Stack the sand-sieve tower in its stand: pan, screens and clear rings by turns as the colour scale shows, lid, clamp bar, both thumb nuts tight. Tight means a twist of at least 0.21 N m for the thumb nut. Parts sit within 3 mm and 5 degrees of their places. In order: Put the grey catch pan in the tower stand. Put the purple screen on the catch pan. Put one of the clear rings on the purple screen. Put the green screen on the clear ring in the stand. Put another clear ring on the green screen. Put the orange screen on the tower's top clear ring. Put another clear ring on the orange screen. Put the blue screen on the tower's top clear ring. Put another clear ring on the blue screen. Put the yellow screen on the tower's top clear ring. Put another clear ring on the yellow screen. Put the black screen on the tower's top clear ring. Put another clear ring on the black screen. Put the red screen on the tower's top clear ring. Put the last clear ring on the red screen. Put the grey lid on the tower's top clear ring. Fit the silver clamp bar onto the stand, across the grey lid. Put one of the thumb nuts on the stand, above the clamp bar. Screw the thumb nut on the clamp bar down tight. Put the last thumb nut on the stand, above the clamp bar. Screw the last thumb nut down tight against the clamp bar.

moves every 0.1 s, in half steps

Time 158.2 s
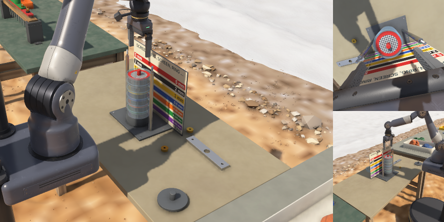C533 R480660609500600500441500581110e446571538

B511508500
B522516500
B534523500
B542529500
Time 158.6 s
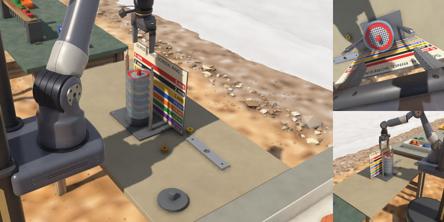C533 R485660622500600500441500581110e450570548

B547532500
B548533499
B545531499
B539527500
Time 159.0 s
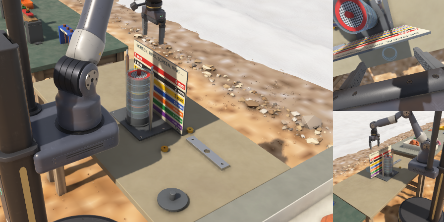C533 R494661645500600500441500581110e459571571

B529520500
B518513500
hold
hold
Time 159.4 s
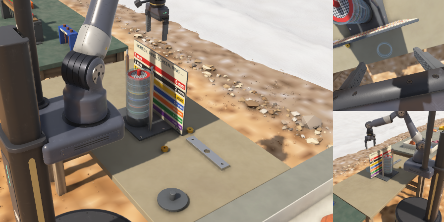C533 R496660653500600500441500581110e462570581

hold
hold
hold
hold
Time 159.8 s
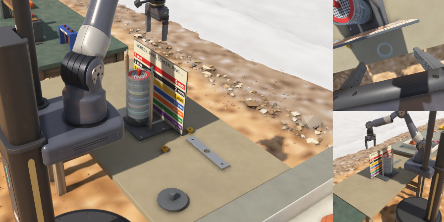C533 R496660652500600500441500581110e462571581

hold
R512522500
R523548503
R533570504
R538578505
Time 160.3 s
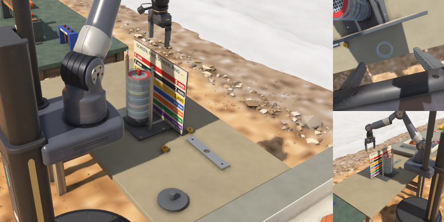C533 R500670653500600500441500581110e466574585

R543586505
R544590507500502500500
R543592505
R540590504
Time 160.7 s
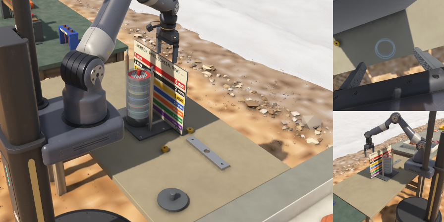C533 R509689655500600499442500582110e474585593

R536592502502500499500
R533592501
R530594499
R527592495
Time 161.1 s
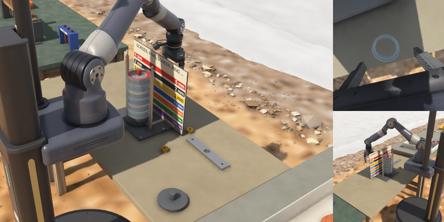C533 R517710656500600500442500582110e482599600

R524584493
R519572496
R514558496
R511542496
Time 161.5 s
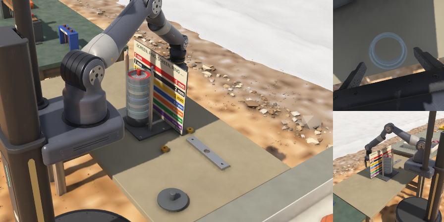C533 R521727655500600500442500581110e487611603

R507522496
hold
R499498498
hold
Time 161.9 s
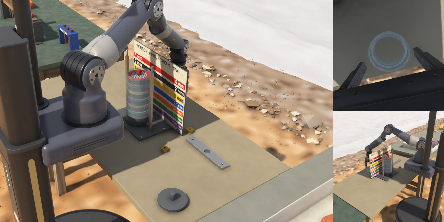C533 R522730655500600500442500581110e488613604

R499500498500498500500
R500506500
R500516500
R500528500
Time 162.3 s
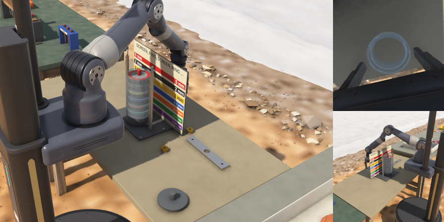C533 R522733655500600500441500581110e488615604

R499534498
R499532498
R499524498
R499514498
